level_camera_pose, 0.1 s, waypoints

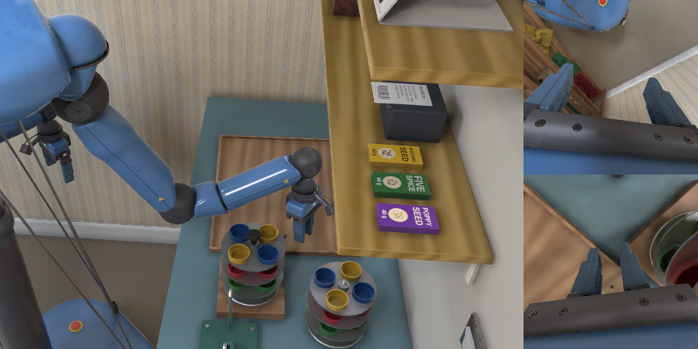R 157 1114 1064, 5 100 -8, -58 -4 -81, 27. L -551 1179 1357, 1 100 0, -70 0 72, 94. Base. Camera 2085, 3 65 76, 100 -5 0
R539779516505600492442496419027 L362795589501600500430500572094 B500500500

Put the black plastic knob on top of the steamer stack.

R542781513505599484432491427030 L362795589501600501430500572094
